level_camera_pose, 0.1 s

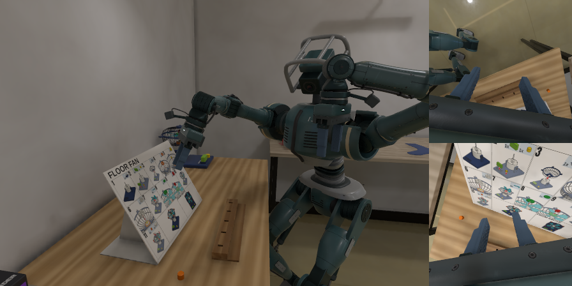R -117 253 782, -40 91 -13, -30 1 95, 40. L 302 176 660, -1 100 0, -75 -1 -66, 68. Base. Camera 507, 0 23 97, 100 0 0
R471563446460591487470501595040 L576544415499600500425499434068 B500500500

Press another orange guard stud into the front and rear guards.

R471563445460591487470500595040 L576544415499600500425500434068 B527528521
